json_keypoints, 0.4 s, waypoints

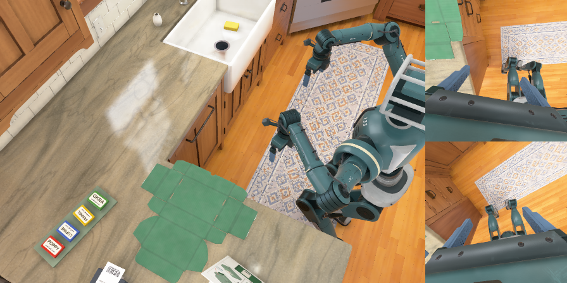R 418 5 265, 0 0 -100, 0 -100 0, 110. L 298 373 214, 0 0 -100, 0 -100 0, 110. Base. Camera -26 1059 1402, 39 -37 -84, -71 -70 -2
{"right": {"points": [418.7, 4.8, 385.2, 418.4, 69.8, 265.2, 418.4, -60.2, 265.2]}, "left": {"points": [298.4, 373.4, 334.3, 298.0, 308.4, 214.3, 298.0, 438.4, 214.3]}, "base": [0.0, 0.0, 0.000]}

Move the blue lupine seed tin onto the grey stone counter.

{"right": {"points": [416.5, 4.9, 386.2, 416.5, 69.9, 266.2, 416.5, -60.1, 266.2]}, "left": {"points": [296.3, 373.5, 335.0, 296.3, 308.4, 215.0, 296.3, 438.4, 214.9]}, "base": [41.8, -2.5, -0.018]}
